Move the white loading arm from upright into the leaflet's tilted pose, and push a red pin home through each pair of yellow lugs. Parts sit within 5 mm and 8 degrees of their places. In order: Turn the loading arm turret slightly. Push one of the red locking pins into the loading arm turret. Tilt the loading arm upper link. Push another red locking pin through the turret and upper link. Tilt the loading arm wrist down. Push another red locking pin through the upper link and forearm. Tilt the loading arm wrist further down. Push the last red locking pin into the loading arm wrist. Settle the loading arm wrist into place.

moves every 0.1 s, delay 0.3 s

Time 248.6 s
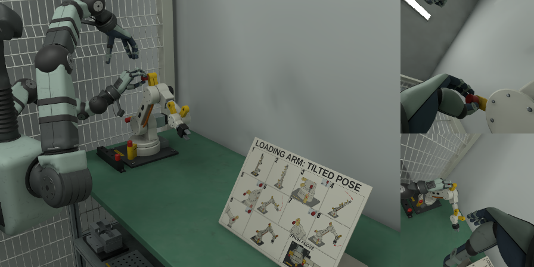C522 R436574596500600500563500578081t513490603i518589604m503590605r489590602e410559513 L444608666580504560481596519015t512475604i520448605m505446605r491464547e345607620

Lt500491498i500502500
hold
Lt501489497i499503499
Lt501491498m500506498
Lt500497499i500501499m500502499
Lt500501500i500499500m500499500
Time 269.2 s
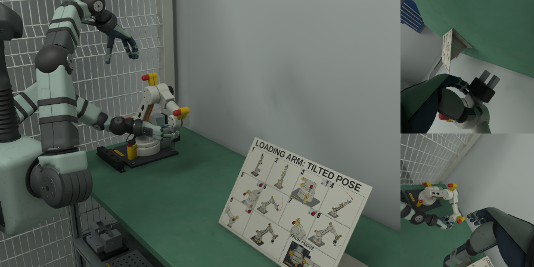C522 R436574596500600500563500578081t513490603i518589604m503590605r489590602e410559514 L474649633580500559441486580038t513485604i520434606m506435605r491466555e365604613

Li500504500m500505500
L500498499i500501499m500505500
L499496500m500505500
L499494501t500494499i500505499m500502499
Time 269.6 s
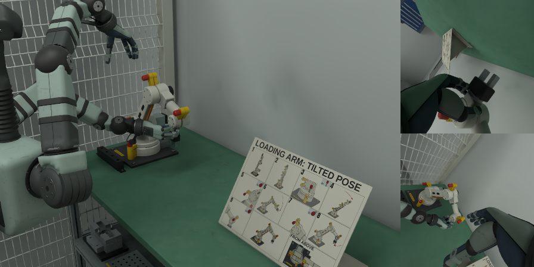C522 R436574596500600500563500578081t513490603i518589604m503590605r489590602e409559514 L474649633580500559441486580031t513484604i520439606m506441605r491466555e366604612

L498492502t501481496i499511498m499508496r500500499
L497491502t502471491i498516496m499514493r500500497
L497489502t502470489i498518495m498518492
L497486503i498519494m498519491r500500498
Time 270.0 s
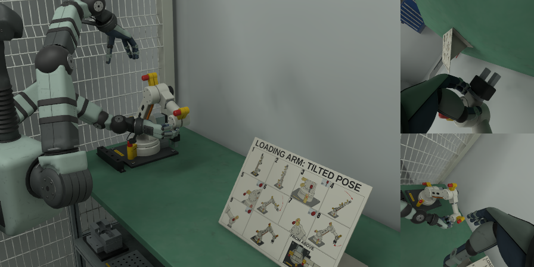C522 R437574596500600500563500578081t513490603i518589604m503590605r489590602e410559514 L474648633581500559441486580028t513483604i520441605m506443606r491466555e365603612

L496484503r500500498
L496482504501499498500t501473490r500500498
L496481505t501472489i498519494m498518493r500500498
L495482505
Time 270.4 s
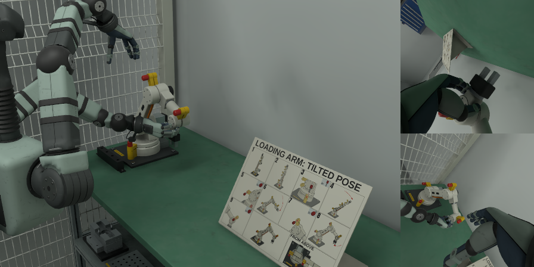C522 R437574596500600500563500578081t513490603i518589604m503590605r489590602e409559513 L474647633581502559442485580025t515479604i520441606m506441606r491466552e364601612

L495484505r500499498
hold
hold
Lt500473489m498519492r500499499
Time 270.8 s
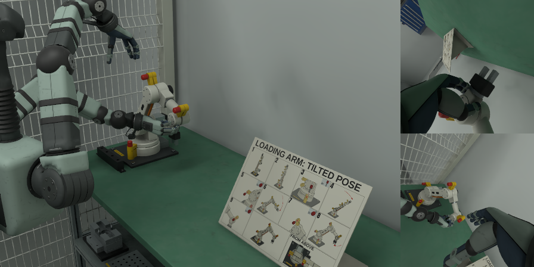C522 R437574596500600500563500578081t513490603i518589604m503590605r489590602e409559513 L474645634581502558442485580025t516478604i520439606m506440606r491466550e364600612

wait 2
L497489504t500486496i499511498m499510497
L497490503t500501500i500501500m500501500
L498492501i499500500m499500500
L499495499t499501500i499501500m499501500
L498498496t499502500i500501499m499502499
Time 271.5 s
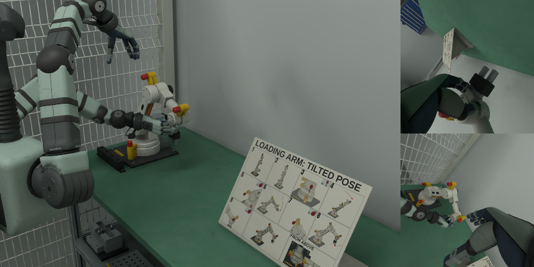C522 R437574596500600500563500578081t513490603i518589604m503590605r489590602e409559513 L474645634581502558442485580026t516477604i521438606m507439606r491464548e364600612

L495500493t499502500
L488500488t499506500i500497500m499499499r500501501
L482500485t497510500i499494499m499496498r500501504
L477498484498500499500t497509500i499495499m498495498r500502505
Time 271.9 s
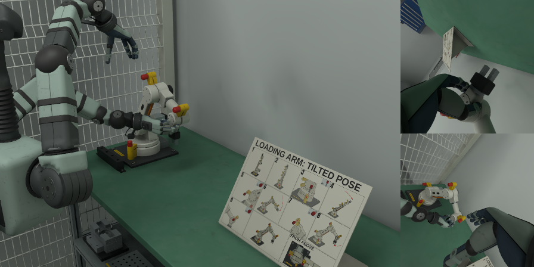C522 R436574596500600500563500578081t513490603i518589604m503590605r489590602e409559513 L473644634580500559441486580031t517479604i520436606m507435607r491464548e364600612

L474497484496500497500t497505501i500499500m499497500r500501505e479497507
L470495486493500495500r500500504
L466492489491500492500t499500500m500501500
L464491490489501491500
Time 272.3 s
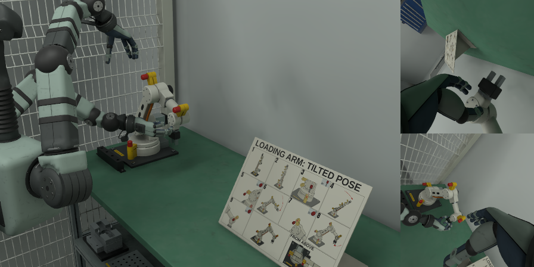C522 R436574596500600500563500578081t513490603i518589604m503590605r489590602e409559514 L466644628580500560441487580043t515488604i520431605m506432605r492466551e359596612

L465491491489501491500
L471492492490500493500
L479494494493500494500
L489496496
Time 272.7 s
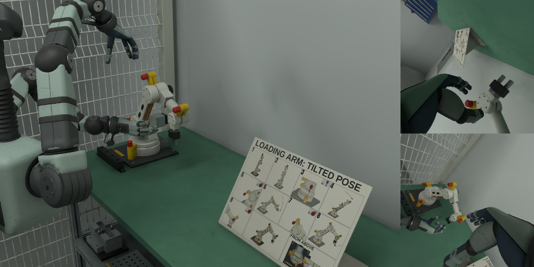C522 R436574596500600500563500578081t513490603i518589604m503590605r489590602e410559513 L450641624580500560441506580045t513489604i520432606m505432605r491466555e343598617

L497499498499500499500
hold
hold
hold
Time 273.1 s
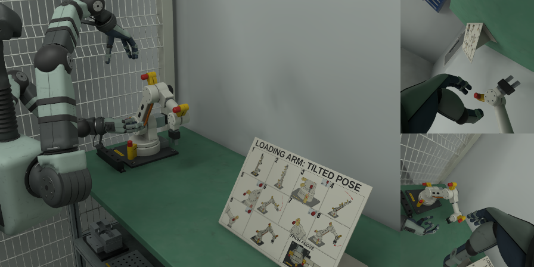C522 R436574596500600500563500578081t513490603i518589604m503590605r489590602e410559513 L442639622580500560441517579045t513489604i520432606m505432605r491466555e338599618

hold
hold
hold
hold
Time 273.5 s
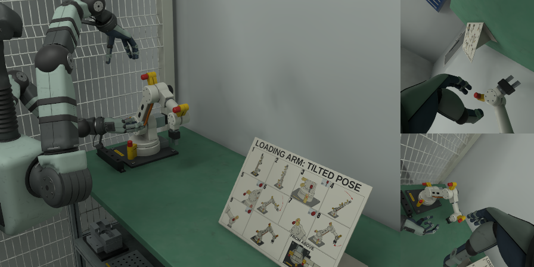C522 R436574596500600500563500578081t513490603i518589604m503590605r489590602e410559513 L442639622580500560441517579045t513489604i520432606m505432605r491466555e338599618

hold
hold
hold
hold
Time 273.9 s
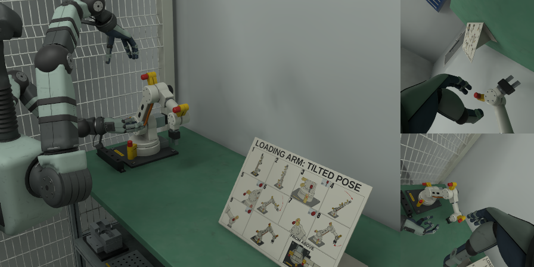C522 R436574596500600500563500578081t513490603i518589604m503590605r489590602e410559513 L442639622580500560441517579045t513489604i520432606m505432605r491466555e338599618

hold
hold
hold
hold
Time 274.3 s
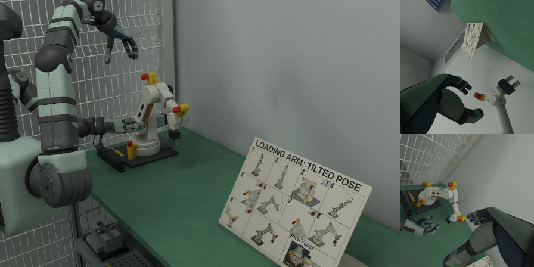C522 R436574596500600500563500578081t513490603i518589604m503590605r489590602e410559513 L442639622580500560441517579045t513489604i520432606m505432605r491466555e338599618

done
